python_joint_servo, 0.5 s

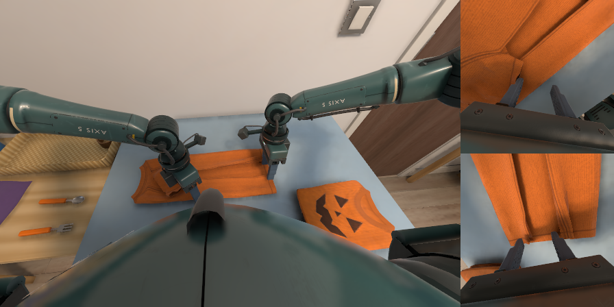R joints 99 37 -121 107 -81 67 -26, 388 -158 32, -17 0 -99, 99 1 -17, 56. L joints 97 32 -117 118 -86 61 27, 329 83 38, -15 -10 -98, -80 -57 18, 56. Torso joints 365. Base. Head -6 52. Camera 104 -8 486, 62 -6 -78, -10 -99 0
right.servo_j([1.728, 0.643, -2.111, 1.874, -1.408, 1.177, -0.451])
right.gripper.move(0.056)
left.servo_j([1.693, 0.555, -2.047, 2.062, -1.499, 1.070, 0.471])
left.gripper.move(0.056)
torso.move(0.365)
base.move(0.000, 0.000, 0.000)
head.move(-0.100, 0.902)

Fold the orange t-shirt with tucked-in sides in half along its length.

right.servo_j([1.793, 0.688, -2.115, 2.003, -1.467, 1.167, -0.353])
left.servo_j([1.748, 0.508, -2.026, 2.122, -1.524, 1.108, 0.607])
torso.move(0.366)
